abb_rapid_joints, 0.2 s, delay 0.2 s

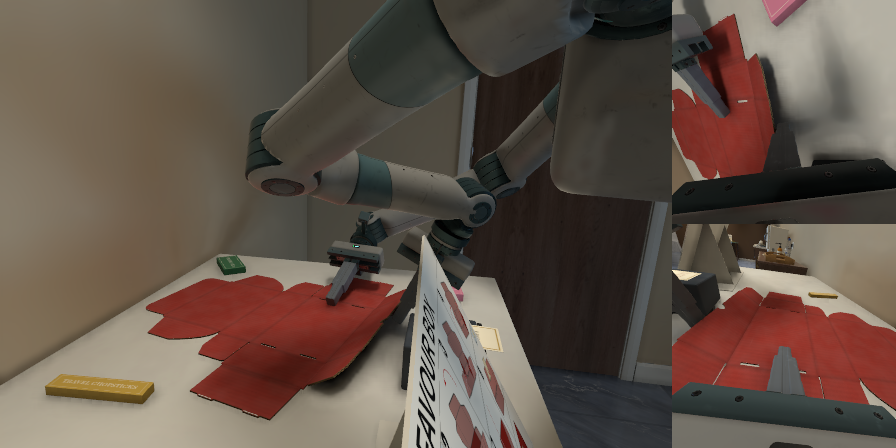R joints 42 40 -70 69 133 -63 74, 553 -137 18, -15 89 -42, 99 17 1, 0. L joints 66 -10 -116 108 43 -96 47, 383 -128 31, 42 7 -91, -89 -15 -42, 0. Torso joints 815. Base. Camera 55 575 393, 55 -80 -23, -82 -57 2
T_ROB_R: MoveAbsJ [42.5,39.7,-70.4,68.9,133.4,-62.9,73.9], vmax, fine, tool0;
T_ROB_R: g_MoveTo 0.0;
T_ROB_L: MoveAbsJ [66.5,-10.3,-116.4,107.6,43.5,-96.2,47.1], vmax, fine, tool0;
T_ROB_L: g_MoveTo 0.0;
Set_torso [815.4];
Set_base [0.0,0.0,0.0];

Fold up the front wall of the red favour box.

T_ROB_R: MoveAbsJ [42.6,39.3,-72.0,68.5,131.1,-61.6,74.9], vmax, fine, tool0;
T_ROB_L: MoveAbsJ [71.5,-3.7,-107.9,105.8,54.4,-88.9,35.4], vmax, fine, tool0;
T_ROB_L: g_MoveTo 0.5;
Set_torso [814.2];
